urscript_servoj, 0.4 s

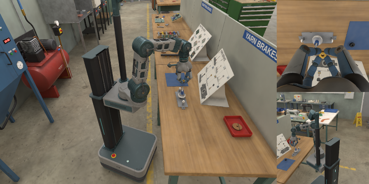R joints 35 -85 1 107 5 66 -21, 435 163 159, 10 6 -99, 40 91 10, 19, tips 0 -19 157, 18 0 158, 0 19 157, -19 0 157. Torso joints 579. Base. Camera 561 -870 827, -34 72 -61, 92 40 -4
servoj([0.6111, -1.4807, 0.0126, 1.8702, 0.0901, 1.1459, -0.3700])
rq_move(225)
set_thumb([0.000, -0.019, 0.157])
set_index([0.018, 0.000, 0.158])
set_middle([0.000, 0.019, 0.157])
set_ring([-0.019, 0.000, 0.157])
set_torso([0.579])
set_base([0.000, 0.000, 0.0000])

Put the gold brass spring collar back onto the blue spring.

servoj([0.6297, -1.3912, 0.0878, 1.8530, 0.0058, 1.2008, -0.3913])
rq_move(248)
set_thumb([0.000, -0.011, 0.153])
set_index([0.004, 0.000, 0.150])
set_middle([0.000, 0.006, 0.150])
set_ring([-0.006, 0.000, 0.150])
